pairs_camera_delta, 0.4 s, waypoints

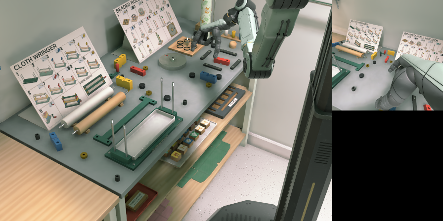R 172 -267 1847, -23 93 28, -84 -34 43, 65, tips 20 -1 148, 20 114 150, 8 52 90, -13 48 80. Base. Camera 1119, 0 -79 -62

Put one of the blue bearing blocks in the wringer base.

position x=+32 y=+14 z=+70 rotation rx=-3.3 ry=-0.7 rz=+2.1 grip=-1 index index_x=+0 index_y=+0 index_z=+0 middle middle_x=+0 middle_y=+0 middle_z=-1 ring ring_x=-1 ring_y=+0 ring_z=+0 | base forward=+0 left=+0 turn_left=+0.0
